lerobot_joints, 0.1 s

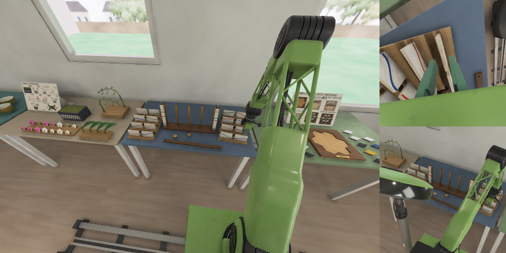R joints 12 45 116 0 19 -93, 760 -147 840, 0 0 -100, -99 14 0, 28. Torso joints 663. Base. Camera 21 204 1588, 71 8 -70, 11 -99 0
{"j1.pos": 11.9, "j2.pos": 44.8, "j3.pos": 115.9, "j4.pos": -0.1, "j5.pos": 19.4, "j6.pos": -93.4, "grip.pos": 27, "t1.pos": 662.8, "forward.pos": 0.0, "left.pos": 0.0, "turn_left.pos": 0.0}

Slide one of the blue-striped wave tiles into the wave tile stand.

{"j1.pos": 11.8, "j2.pos": 45.4, "j3.pos": 115.7, "j4.pos": -0.1, "j5.pos": 19.0, "j6.pos": -93.4, "grip.pos": 27, "t1.pos": 662.7, "forward.pos": 0.0, "left.pos": 0.0, "turn_left.pos": 0.0}
